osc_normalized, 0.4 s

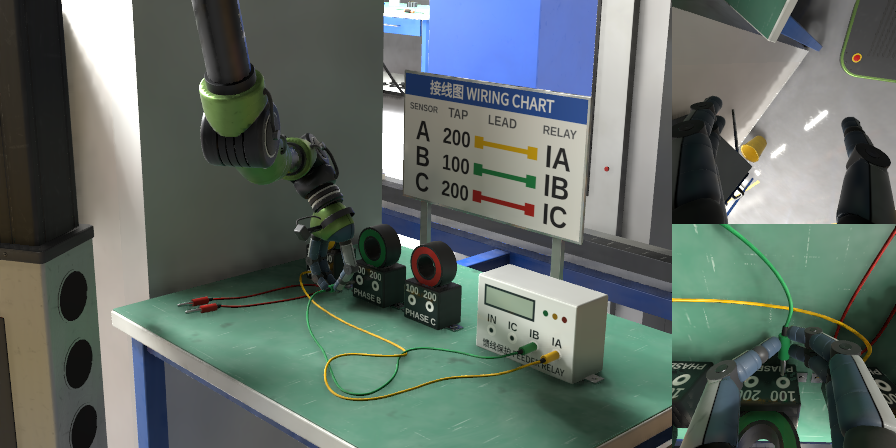R 517 -258 49, 1 -1 -100, 41 91 -1, 6, tips 0 -12 145, 12 11 146, -12 11 146. L 286 220 137, 40 0 -92, -92 0 -40, 126, tips 0 75 145, 12 -74 147, -12 -74 147. Base. Camera -1151 -805 681, 91 30 -28, 31 -95 0

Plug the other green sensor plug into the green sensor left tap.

[0.095, -0.052, 0.003, 0.016, 0.007, 0.017, 1.00, 0.000, 0.000, 0.000, 0.000, 0.000, 0.000, 0.000, 0.000, 0.000, 0.000, 0.000, 0.000, 0.000, 0.000, 0.000, -1.00, 0.000, 0.000, 0.000, 0.000, 0.000, 0.000, 0.000, 0.000, 0.000, 0.000, 0.000, 0.000]
